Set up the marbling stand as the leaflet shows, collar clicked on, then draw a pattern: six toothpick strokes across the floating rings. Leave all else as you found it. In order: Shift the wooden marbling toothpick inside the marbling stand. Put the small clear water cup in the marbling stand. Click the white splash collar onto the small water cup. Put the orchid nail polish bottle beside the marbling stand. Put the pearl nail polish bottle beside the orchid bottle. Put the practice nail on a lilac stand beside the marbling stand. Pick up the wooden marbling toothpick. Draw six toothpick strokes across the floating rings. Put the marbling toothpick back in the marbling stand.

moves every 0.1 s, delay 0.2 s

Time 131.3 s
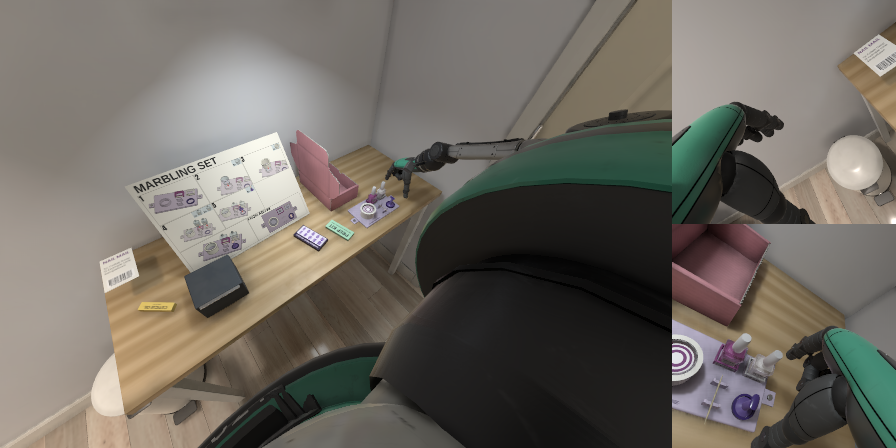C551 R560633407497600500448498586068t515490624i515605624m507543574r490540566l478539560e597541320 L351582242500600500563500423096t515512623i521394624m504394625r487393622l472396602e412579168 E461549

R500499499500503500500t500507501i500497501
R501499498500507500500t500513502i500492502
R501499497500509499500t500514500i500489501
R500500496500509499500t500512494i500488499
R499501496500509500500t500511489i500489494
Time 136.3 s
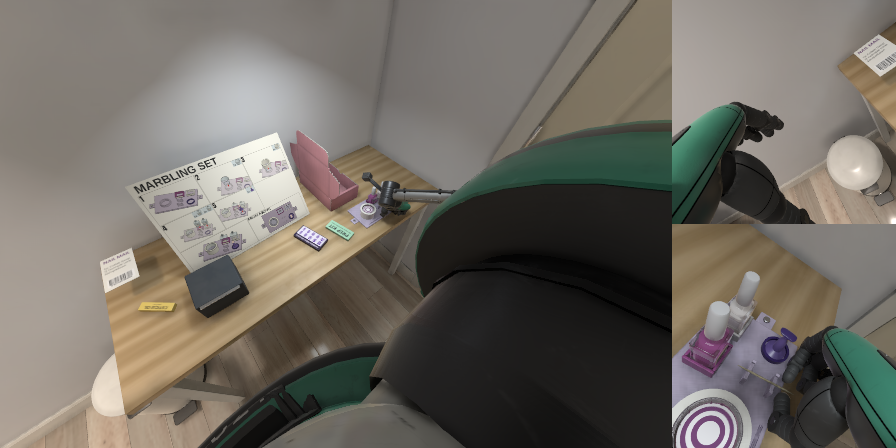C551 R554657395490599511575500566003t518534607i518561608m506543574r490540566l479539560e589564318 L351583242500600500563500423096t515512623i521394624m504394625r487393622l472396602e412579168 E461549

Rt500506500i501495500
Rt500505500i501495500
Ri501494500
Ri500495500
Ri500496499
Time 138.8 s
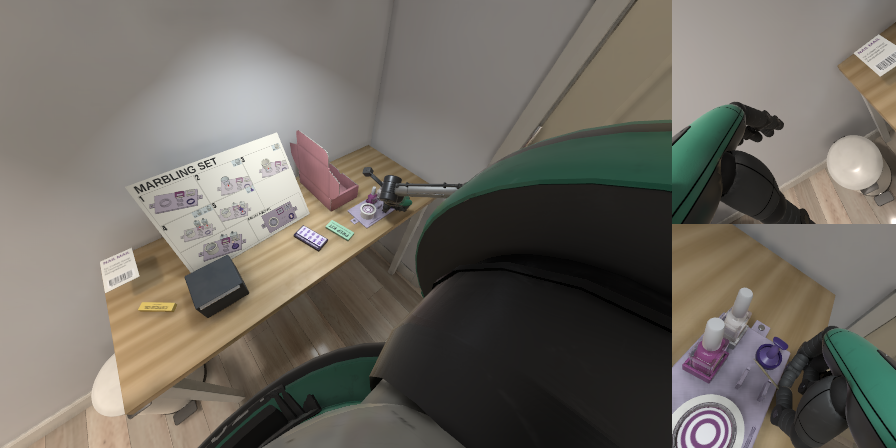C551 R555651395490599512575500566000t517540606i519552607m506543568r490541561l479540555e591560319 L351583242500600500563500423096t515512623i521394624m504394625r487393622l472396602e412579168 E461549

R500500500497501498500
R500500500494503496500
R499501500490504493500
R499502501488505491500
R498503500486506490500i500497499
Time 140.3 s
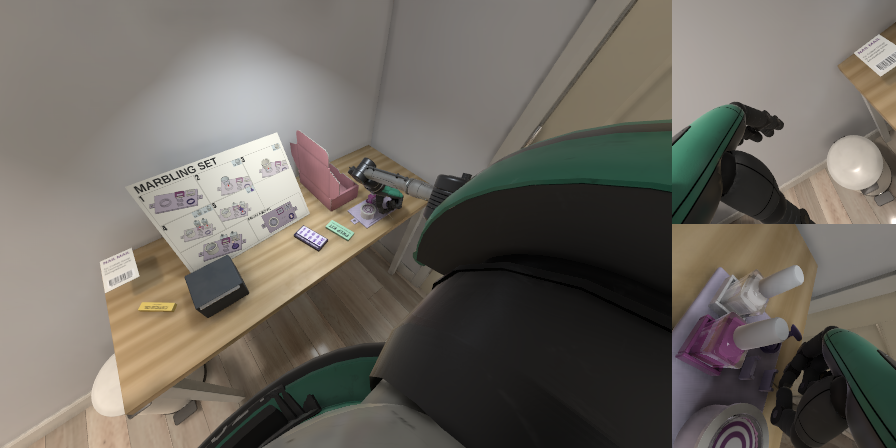C551 R555655393517592465587503549000t517540606i519551608m506543568r490541561l479540555e559573328 L351583242500600500563500423096t515512623i521394624m504394625r487393622l472396602e412579168 E461549

Rt500502499i500498499
Rt500501499
Ri500499499
R500500500
R500498500501501498500
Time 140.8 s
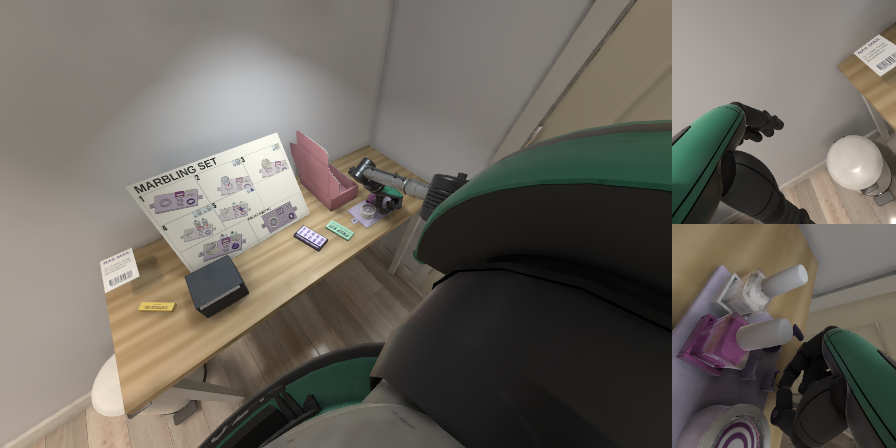C551 R554655394517592465587503549000t517539606i519551607m506543568r490541561l479540555e559573328 L351583242500600500563500423096t515512623i521394624m504394625r487393622l472396602e412579168 E461549

R501495500501501496500
R501492499499499496500
R501491499498497497500
R501489499498493498500
R502489499498490499500
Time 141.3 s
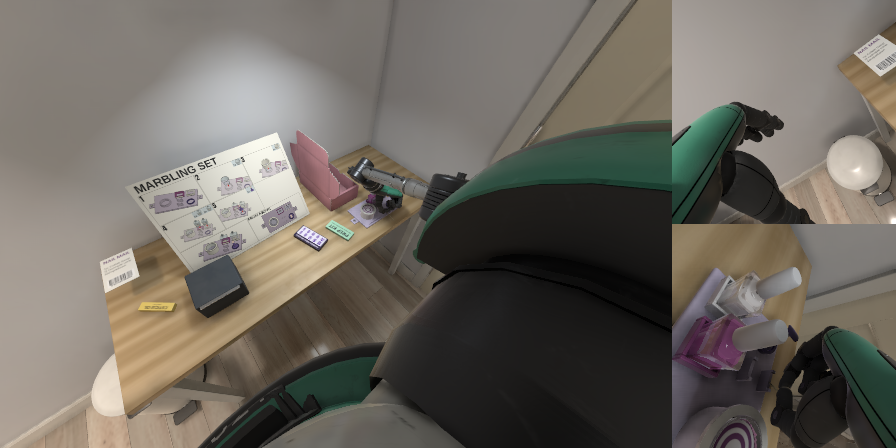C551 R555653393521591464587500550000t517539606i519551607m506543568r490541561l479540555e559573328 L351583242500600500563500423096t515512623i521394624m504394625r487393622l472396602e412579168 E461549

R504489498497487499500
R505490498497485498500
R505491499498483498500
R506493499498481498500e524488497
R506495499499480499500t500502499i500498499e525486497
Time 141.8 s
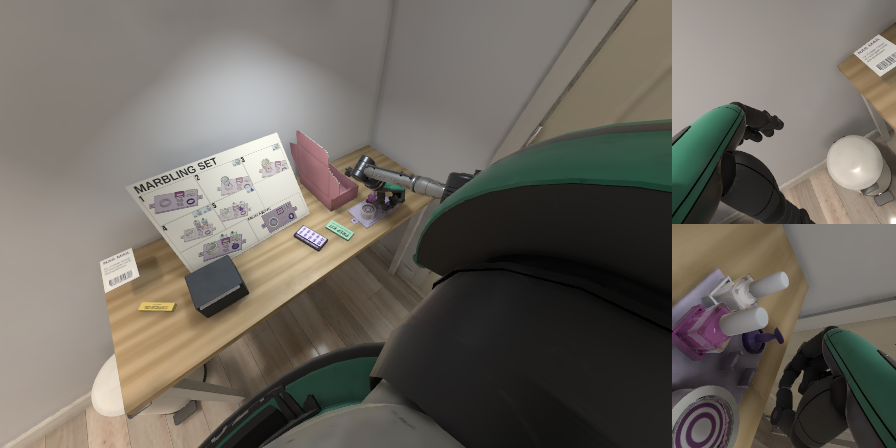C551 R557647393531589467574499567000t517539606i519551607m506543568r490541561l479540555e569570327 L351583242500600500563500423096t515512623i521394624m504394625r487393622l472396602e412579168 E461549

R505497499500481500500
R503499499500481500500
R501499499500481500500
R498499498500481500500
R495500496500481500500
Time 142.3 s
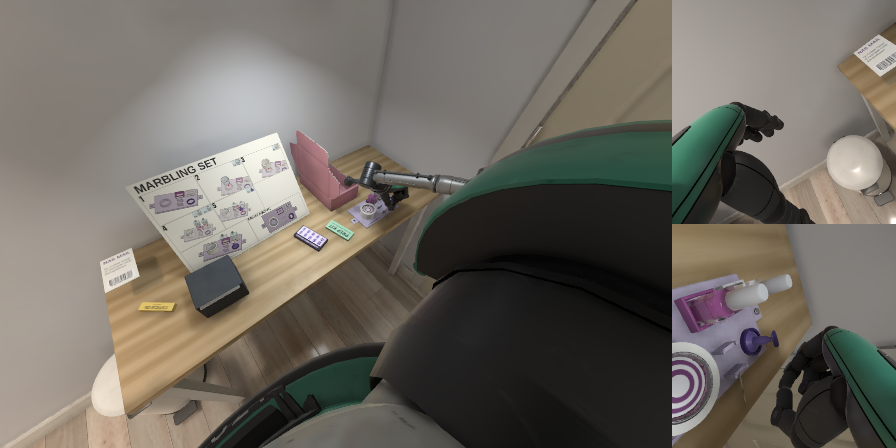C551 R559646393542588479547499589000t517539606i519551607m506543568r490541561l479540555e581564325 L351583242500600500563500423096t515512623i521394624m504394625r487393622l472396602e412579168 E461549

R490500494500481500500
R487500492500480500500
R482500489500480500500
R478500487500481500500
R472500483500481501500
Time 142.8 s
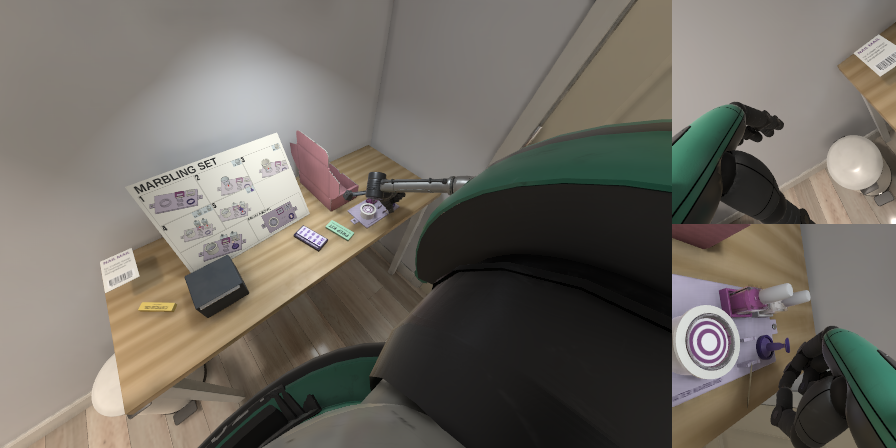C551 R555646390548588495513499599000t517539606i519551607m506543568r490541561l479540555e587558323 L351583242500600500563500423096t515512623i521394624m504394625r487393622l472396602e412579168 E461549

R469500480500481501500
R465501476500481500500
R462502473500482500500
R458503471500483500500
R455504470499485500500e490514501
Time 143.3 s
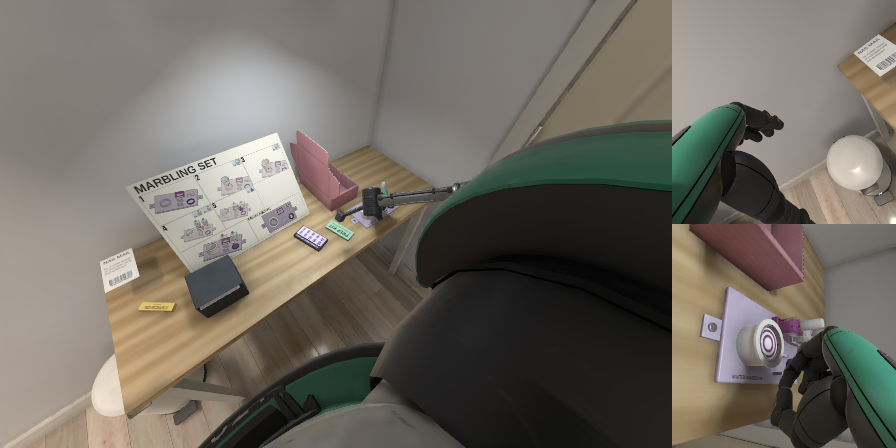C551 R539646381546588511479499598000t517539606i519551607m506543568r490541561l479540555e589558322 L351583242500600500563500423096t515512623i521394624m504394625r487393622l472396602e412579168 E461549

R453505470499487500500e486518502
R452505470500488500500e482522501
R451507470500491500500e477527499
R450506471500493500500e472529498
R450507473e467530497
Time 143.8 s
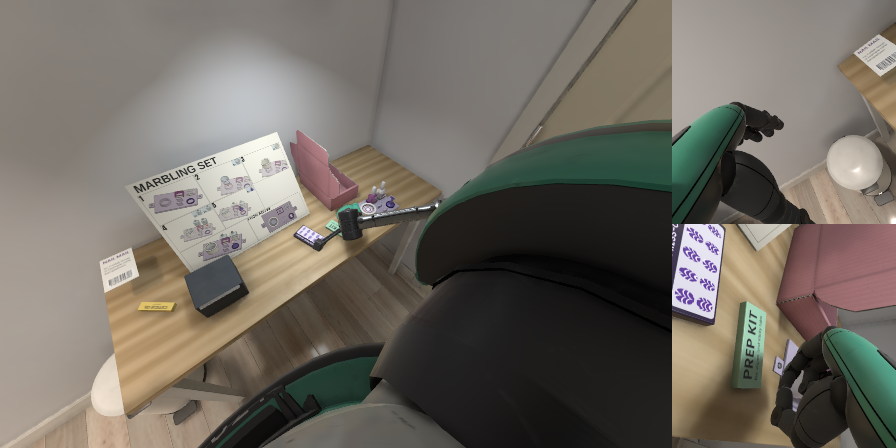C551 R516648365542588522455499590000t517539606i519551607m506543568r490541561l479540555e581568322 L351582242500600500563500423096t515512623i521394624m504394625r487393622l472396602e412578168 E461549

R450506475e462530496
R452506477e460527495
R454506478e460524494
R458506480499500502500
R462506482498500503500
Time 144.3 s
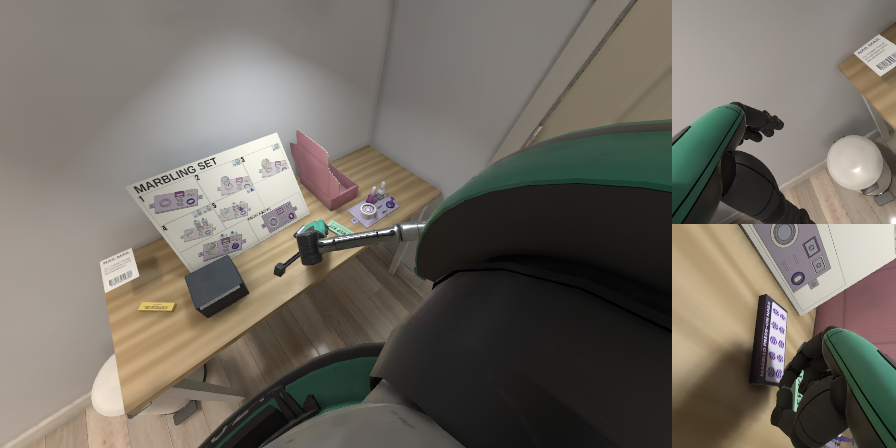C551 R490651352542588523452499588000t517539606i519551607m506543568r490541561l479540555e562583319 L351583242500600500563500423096t515512623i521394624m504394625r487393622l472396602e412579168 E461549

R468506485497500506500
R473506488496500508500
R480507491495500509500
R486508493495500510500
R492508496495499510500
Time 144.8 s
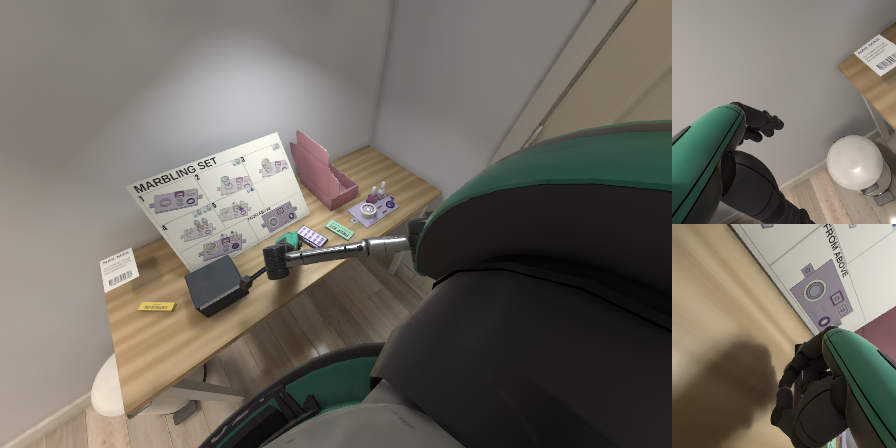C551 R473654344534592519452500588000t517539606i519551607m506543568r490541561l479540555e551588316 L351582242500600500563500423096t515512623i521394624m504394625r487393622l472396602e412579168 E461549

R496507499495500510500
R499505501495500509500
R500504500496500508500
R501503500497500506500
R501503500498500504500
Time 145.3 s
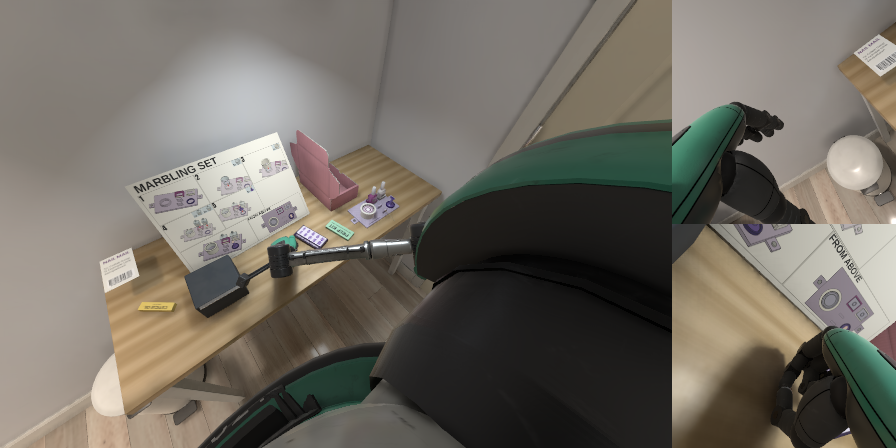C551 R469658342518598510452500588000t517539606i519551607m506543568r490541561l479540555e556588315 L351582242500600500563500423096t515512623i521394624m504394625r487393622l472396602e412579168 E461549

hold
hold
hold
R501490501i500499500e502495505
R504481503500501501500t501498500i500504500m500500502r500500502l500500501e506492507
